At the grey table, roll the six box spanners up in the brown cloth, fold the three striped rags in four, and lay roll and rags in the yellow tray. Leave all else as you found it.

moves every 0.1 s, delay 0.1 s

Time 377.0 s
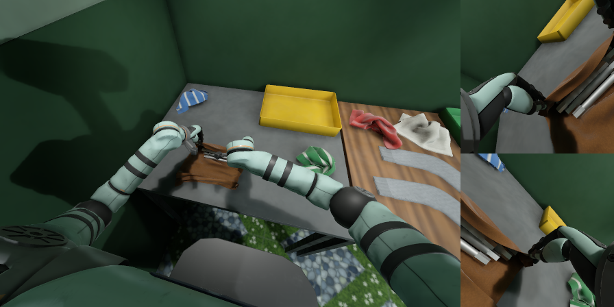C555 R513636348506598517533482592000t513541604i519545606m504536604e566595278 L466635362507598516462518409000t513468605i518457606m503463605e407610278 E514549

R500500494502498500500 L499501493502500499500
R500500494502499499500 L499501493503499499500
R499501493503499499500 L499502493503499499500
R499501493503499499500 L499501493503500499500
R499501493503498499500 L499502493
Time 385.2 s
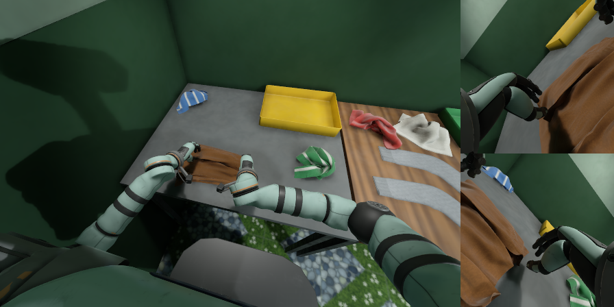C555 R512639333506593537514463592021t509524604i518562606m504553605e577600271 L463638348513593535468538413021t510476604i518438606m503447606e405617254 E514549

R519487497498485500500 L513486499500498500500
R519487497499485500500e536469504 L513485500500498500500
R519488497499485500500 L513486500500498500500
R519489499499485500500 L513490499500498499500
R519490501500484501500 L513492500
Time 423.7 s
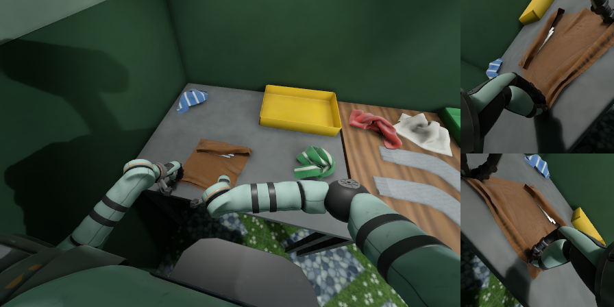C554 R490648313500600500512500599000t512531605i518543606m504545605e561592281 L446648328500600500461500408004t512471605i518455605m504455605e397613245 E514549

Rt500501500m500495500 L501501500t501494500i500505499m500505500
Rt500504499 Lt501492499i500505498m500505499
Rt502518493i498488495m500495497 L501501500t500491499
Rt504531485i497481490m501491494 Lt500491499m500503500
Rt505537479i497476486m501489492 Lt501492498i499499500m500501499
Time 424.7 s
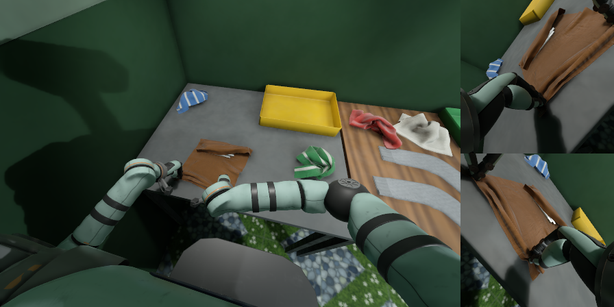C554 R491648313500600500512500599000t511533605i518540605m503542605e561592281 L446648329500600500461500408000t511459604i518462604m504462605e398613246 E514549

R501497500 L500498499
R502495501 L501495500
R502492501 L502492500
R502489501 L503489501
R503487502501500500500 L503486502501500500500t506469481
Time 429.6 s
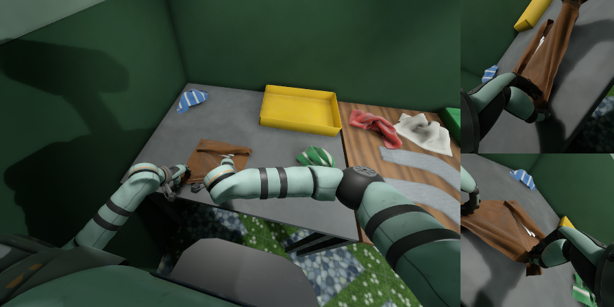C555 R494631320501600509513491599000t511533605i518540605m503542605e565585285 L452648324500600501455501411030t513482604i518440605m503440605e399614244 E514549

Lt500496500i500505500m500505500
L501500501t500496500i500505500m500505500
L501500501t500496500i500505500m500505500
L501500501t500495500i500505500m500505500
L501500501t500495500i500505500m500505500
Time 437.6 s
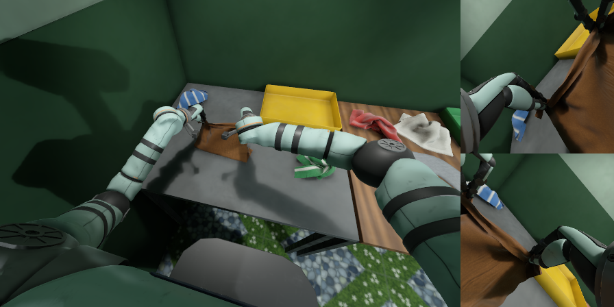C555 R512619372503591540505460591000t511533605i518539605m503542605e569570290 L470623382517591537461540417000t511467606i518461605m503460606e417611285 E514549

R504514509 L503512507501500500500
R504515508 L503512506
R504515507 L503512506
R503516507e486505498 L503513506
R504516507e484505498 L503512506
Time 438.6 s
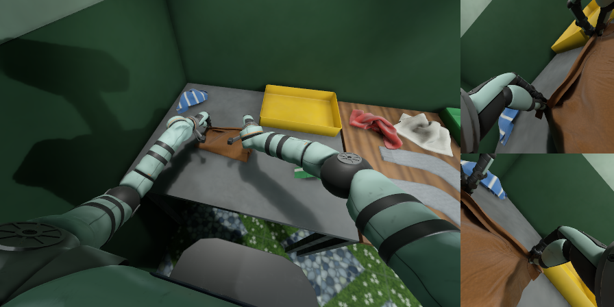C555 R515638382502591542504458591000t511533605i518539604m503542605e556578288 L472639390517591538462542418000t511467606i518461605m503460606e423611288 E514549

R500511495 L500509496
R500510495 L500508496
R500508496 L500507497
R500505496 L500506497
R501502497 L500503497
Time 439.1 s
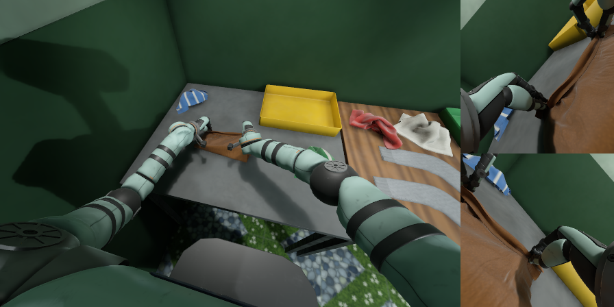C555 R515645381502591542504458591000t511533605i518539604m503542605e551582286 L472645389517591538462542418000t511467606i518461605m503460606e424612287 E514549

R501500497
hold
hold
L501498499
hold
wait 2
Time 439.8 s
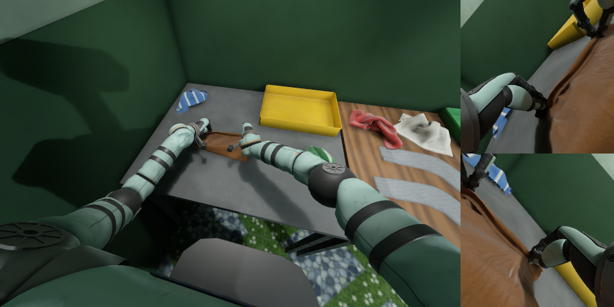C555 R515646380503591542504458591000t511533605i518539604m503542605e551582286 L472646389517591538462542418000t511467606i518461605m503460606e424612287 E514549

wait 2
Lt502486493i499495501m501491500
Lt499505498i499492502
Lt499506499i499492502m500491500
Lt499511500i499492501m500493499
Li500492500
Lt499505500i500492501
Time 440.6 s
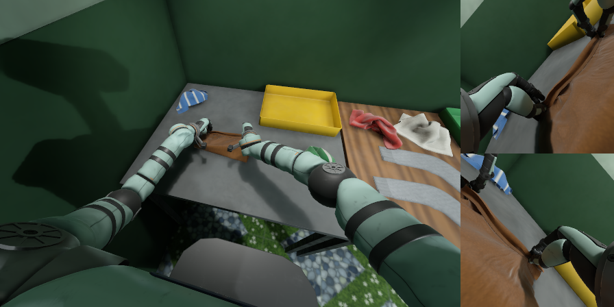C555 R515646380503591542504458591000t511533605i518539604m503542605e551582286 L472646389517591538462542418010t510473604i517451607m503449605e424612287 E514549

Li500492500
Li500492499
Li501492499
Li501495499
Li500498499
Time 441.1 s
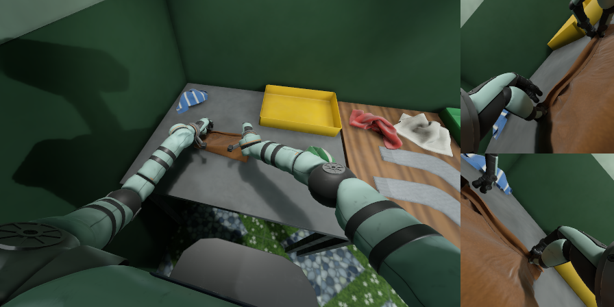C555 R515646380503591542504458591000t511533605i518539604m503542605e551582286 L472646389517591538462542418021t509476604i518438606m504447605e424612287 E514549

hold
Rt503521491i498491496m500502499
Rt498490500i499508502m500509500
Rm500509500
Rt501491500i502508502m500508501
Ri501508501
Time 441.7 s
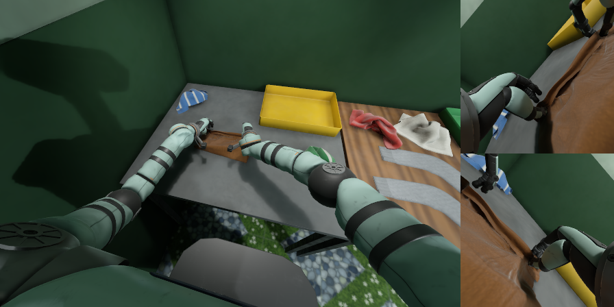C555 R515646380503591542504458591008t509527604i516545606m503550605e551582286 L472646389517591538462542418021t509476604i517438605m504447605e424612287 E514549

Ri501508501
Ri500508501m500501500
Ri500508500
Ri500508500
Ri501508499
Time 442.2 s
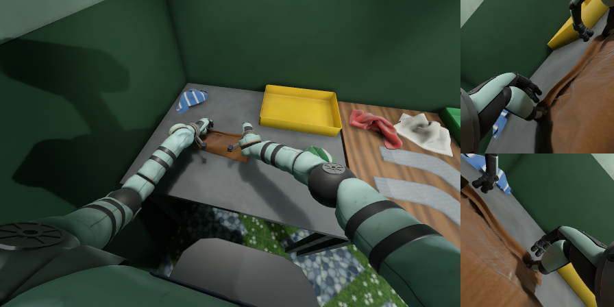C555 R515646380503591542504458591019t509524604i517557607m503553606e551582286 L472646389517591538462542418021t509476604i517438605m504447605e424612287 E514549

hold
Ri500502499
Ri500500499
R501497498t504497500i500495499m500505500 Lt504505500i500503500m500494500
R501496498t504494500i500499499m500508499 L500496500t504510500i500497500m500488500
R502494499m500507500 L500493500499500500500t503515500i500491500m500484500
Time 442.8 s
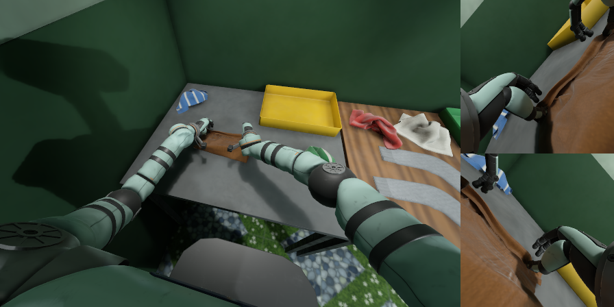C555 R515646380503591542504458591022t510523604i518561606m503554605e551582286 L472646389517591538462542418022t510477604i517438605m504446605e424612287 E514549

R503490500498500501500i500501500 L500490501t501517500i500485500m500482500
R504487500497500501500 L501487502498500501500t500519500i500483500m500482500
R505484497497498500500 L502484501496499502500t500517500i500483499m500482500
R508481494497495500500 L502481497495499503500t500515499i500487499m500485500
R512479488497492500500e538482506 L505479491493498503500i500492499
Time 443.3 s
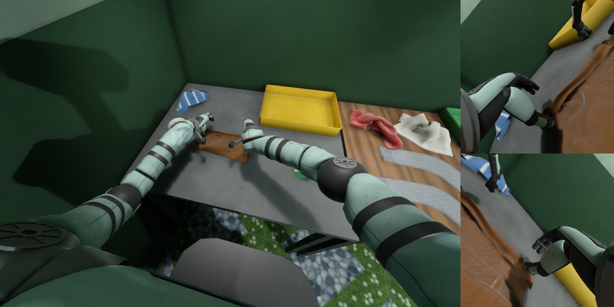C555 R516641380502592539504461592031t513518604i518561605m503561605e557579288 L472641390516592535462538416069t512501605i517419605m503419605e424610289 E514549

R515478483498489500500e544479503 L507478486491497503500
R519479479498486500500 L509479483490496504500e512500504
R521481477498485500500 L510482481490496505500e514501504
R523486476499484501500 L511487481491498504500e513501504
R524491476500484501500 L513492481491499503500e513501503
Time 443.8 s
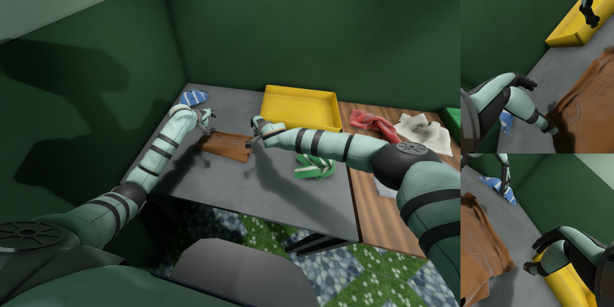C555 R524630371494594535483465592031t513518604i518561605m503561605e581568288 L475631382508598519465521409081t512510603i518411604m503410605e428611290 E514549

R524494477500484501500 L514496481491499503500
R524496477500484501500 L514498481492499504500
R525496477500484501500 L514498481492499504500
R525495477500484500500 L514498481491499503500
R523495478500485500500 L513498482492499502500
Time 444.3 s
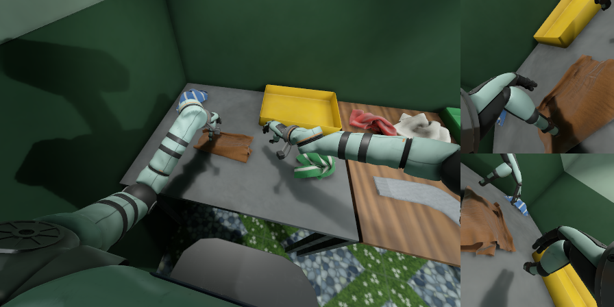C555 R537627359483593532457463582031t513518604i518561605m503561605e601562279 L482630371501600504466504406081t512510603i518411604m503410605e434612291 E514549

R520496481500487501500 L511499484493499502500
R515498486500491501500 L508499489495499502500
R509499491500494500500 L505498493497500501500
R504498496 L502498496
R500498498500499500500
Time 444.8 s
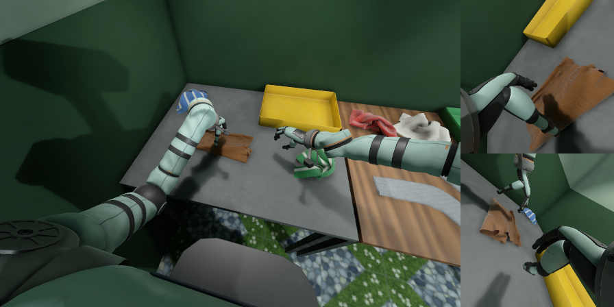C555 R546626350476593529441462572031t513518604i518561605m503561605e610557272 L487630364497600492468492406081t512510603i518411604m503410605e440613291 E514549

hold
hold
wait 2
R499499500
R498499501 L499499499
hold
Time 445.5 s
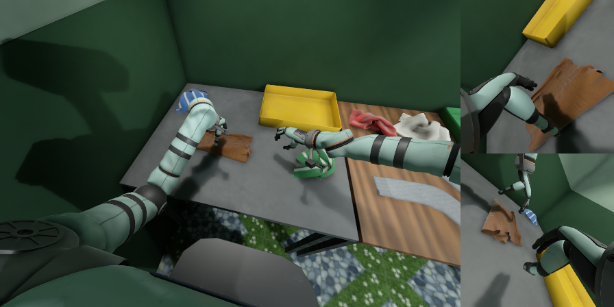C555 R546626350476593529440462571031t513518604i518561605m503561605e610557272 L487630364498600492468492406081t512510603i518411604m503410605e441613291 E514549

L499498499
hold
hold
L500504499501500500500
L500511498502500500500
L501518498504500499500
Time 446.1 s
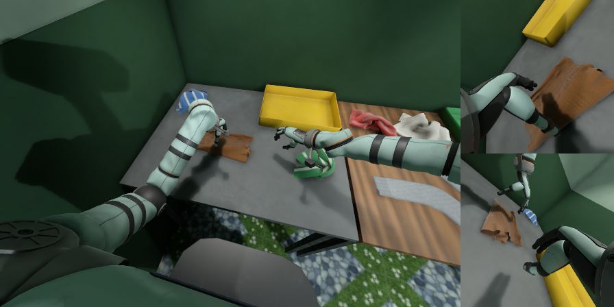C555 R546626351476593529440462571031t513518604i518561605m503561605e610557272 L487632364497600493468493406081t512510603i518411604m503410605e440613289 E514549

L501523497505500498500
L501522497504500498500
L501520498503500499500
L500516499502500499500
L500512499
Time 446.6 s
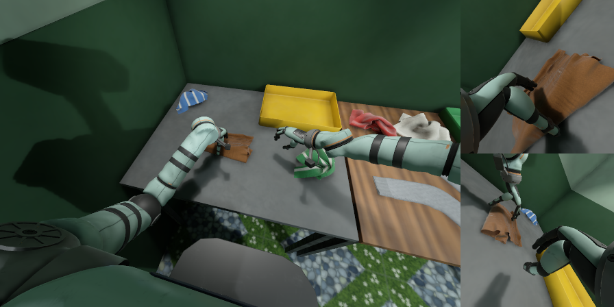C555 R546626351476593529440462571031t513518604i518561605m503561605e610557272 L488644363500600500467500405081t512510603i518411604m503410605e437616285 E514549

L499509499
L499506499
hold
L500499499
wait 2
Lt500494501i500503501m500503500
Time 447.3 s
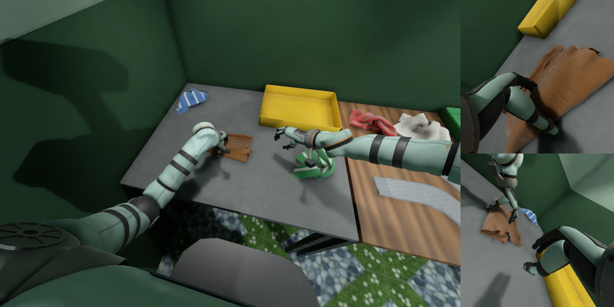C555 R546626351476593529440462571031t513518604i518561605m503561605e610557272 L488648363500600500468500405081t512510603i518411604m503410605e436617284 E514549

Lt500488501i500508501m500509500
Lt500485501i500511501m500512500
Lt500488500i500512500m500512500
Lt500488500i500511500m500512500
Lt500499500i500512500m500512500
Lt500496500i500501500m500501500
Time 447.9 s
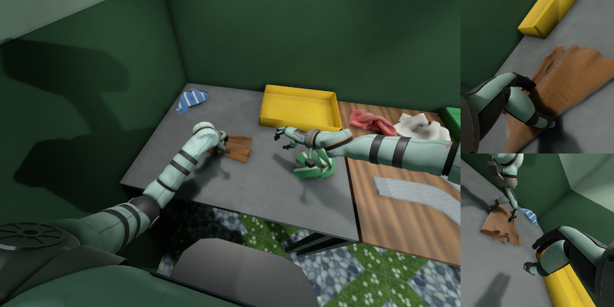C555 R546626351476593529440462571031t513518604i518561605m503561605e610557272 L488647363500600500468500405065t513499604i518422605m503421605e436617284 E514549

Lt500487500i500505500m500501499
Lt500484500
Li500507501m500502500
L500499500t501484500m500504500
Lt501484500i500509501
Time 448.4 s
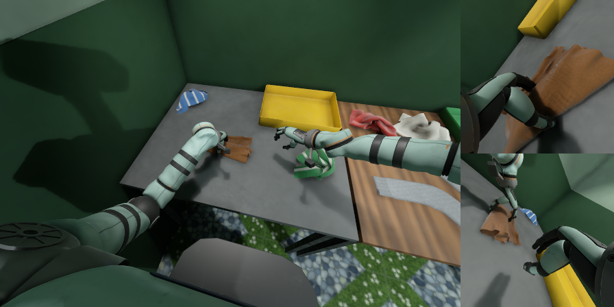C555 R546626351476593529440462571031t513518604i518561605m503561605e610557272 L488648363500600500468500405063t512498604i518423605m503422605e436617284 E514549

L500499500t501483500i500510500m500505500
Lt501485500i500509500m500504500
L500499500t501491500i500505500m500502500
hold
hold
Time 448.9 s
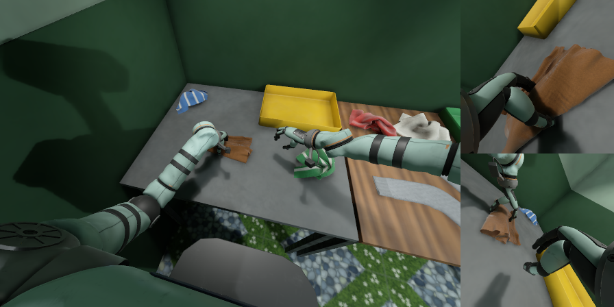C555 R546626351476593529440462571031t513518604i518561605m503561605e610557273 L488648364500600500468500405062t512497604i518423605m503423605e436616284 E514549

L499499500
hold
L500499500
L500499501
hold
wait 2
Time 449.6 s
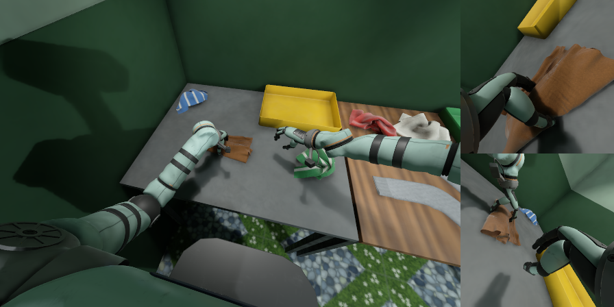C555 R546626351476593529440462571031t513518604i518561605m503561605e610557273 L488648364500600500468500405062t513497604i518423605m503423605e436616285 E514549

L500499500
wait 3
L500499500
L500499501
L500499501
L500499501
L500499501
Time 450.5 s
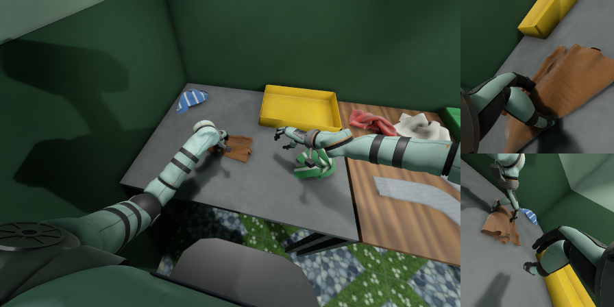C555 R546626351476593529440462571031t513518604i518561605m503561605e610557273 L488648365500600500468500405062t513497604i518423605m503423605e436616285 E514549

L500499501
hold
L500499501
hold
L500499500
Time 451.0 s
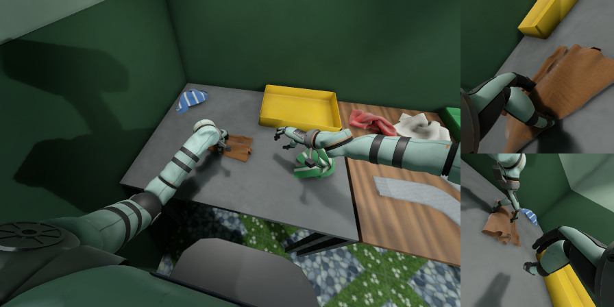C555 R546626351476593529440462571031t513518604i518561605m503561605e610557273 L489648366500600500468500405062t513497604i518423605m503423605e437616286 E514549

L500499500
hold
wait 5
L499497499
L499496500
L500494500
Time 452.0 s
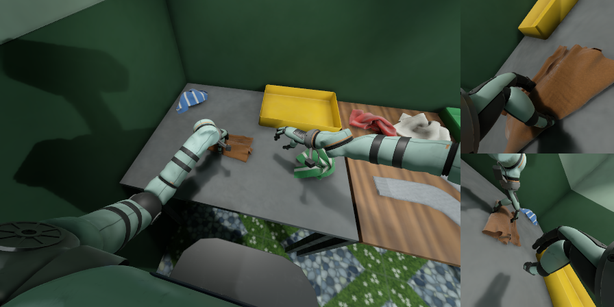C555 R546626351476593529440462571031t513518604i518561605m503561605e610557272 L489647366500600500468500405061t513497604i518423605m503423605e437615286 E514549

L500493499t500491500i500505500m500502500
L500493499t500491500i500506500m500503500
L500493500t500491500i500507500m500504500
L500493500t500491500i500508500m500505500
L499494499t500491499i500508500m500506500
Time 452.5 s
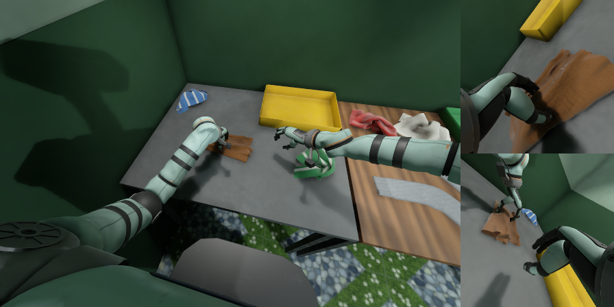C555 R546626351476593529440462571031t513518604i518561605m503561605e610557272 L489644366500600500468500405045t513486604i518430605m504427605e437615286 E514549

Lt500490498i500508499m500506499
Lt501489498i500508499m500507499
Lt501489498i499508499m500507499
Lt501490498i499507499m500507500
Lt500491498i500507499m500506500
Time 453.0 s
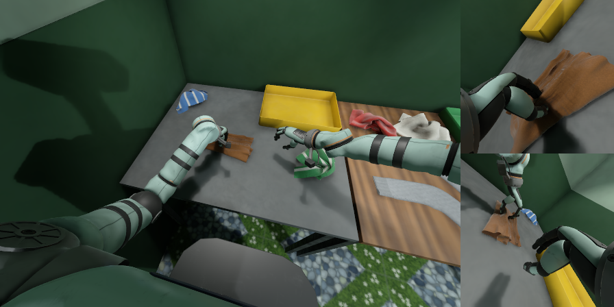C555 R546626351476593529440462571031t513518604i518561605m503561605e610557272 L489643366500600500468500405021t514473602i517442604m504436604e437615286 E514549

Lt500491498i500507499m500506500
Lt500496500i500503500m500501500
Lt499514504i500489503m500488502
L500499499t499533503i500473502m500478502
L500498499t499538500i500469499m500474500
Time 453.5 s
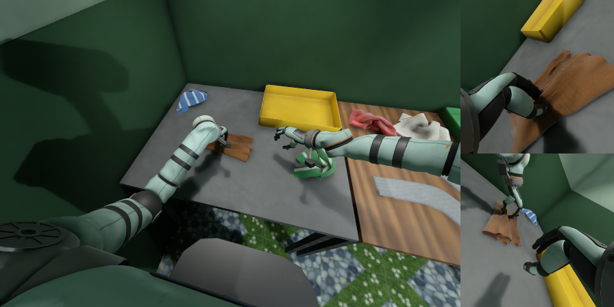C555 R546626351476593529440462571031t513518604i518561605m503561605e610557273 L489643366500600500468500405025t513475605i517439606m504435606e437615287 E514549

L500497498501500500500t500528498m500481499
hold
L499497498
hold
L499498499
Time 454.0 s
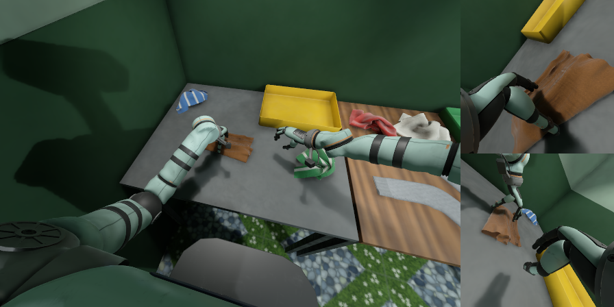C555 R546626350476593529440462571031t513518604i518561605m503561605e610557272 L489643366500600501468501405081t513509604i517416606m503412605e437615286 E514549

L499498498
L499498498501500500500
hold
L500498499
L500498498
hold
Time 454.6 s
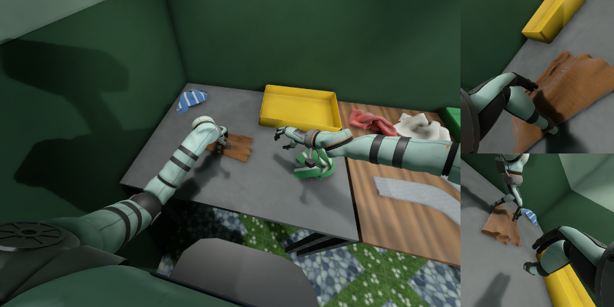C555 R546626351476593529440462571031t513518604i518561605m503561605e610557272 L489642365500600502468502405081t513509604i517416606m503412605e437616286 E514549

hold
hold
hold
L499498498
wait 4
L500499498
hold
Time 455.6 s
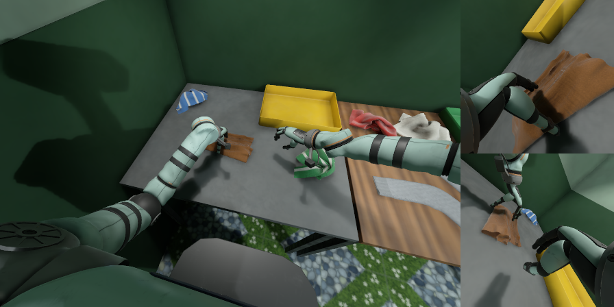C555 R546626351476593529440462571031t513518604i518561605m503561605e610557272 L488642365500600502468502405081t513509604i517416606m503412605e437616285 E514549

L500498499
hold
hold
L499501499
L499503500
L500505500501500499500
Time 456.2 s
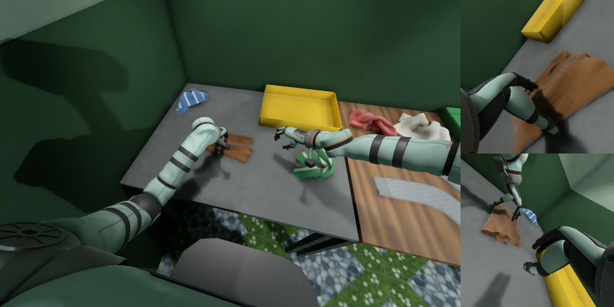C555 R546626351476593529440462571031t513518604i518561605m503561605e610557272 L488643365500600502468501405081t513509604i517416606m503412605e437616285 E514549

L500506500
L500507500
L500507500
L500505500501500500500
L500504500
